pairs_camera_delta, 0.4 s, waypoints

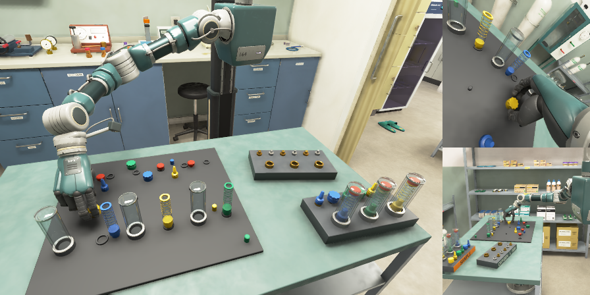R -322 148 586, -3 84 54, 37 51 -78, 31, tips 15 24 124, 24 71 125, 6 69 125, -10 40 66, -21 39 60. Base. Camera 501, 4 -82 -57

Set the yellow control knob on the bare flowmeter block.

position x=+0 y=+2 z=+2 rotation rx=+0.0 ry=+0.0 rz=+0.1 grip=-11 thumb thumb_x=+0 thumb_y=+4 thumb_z=+0 index index_x=+0 index_y=-7 index_z=+0 middle middle_x=+0 middle_y=-5 middle_z=+0 ring ring_x=+0 ring_y=+0 ring_z=+0 little little_x=+0 little_y=+0 little_z=+0 | base forward=+0 left=+0 turn_left=+0.0
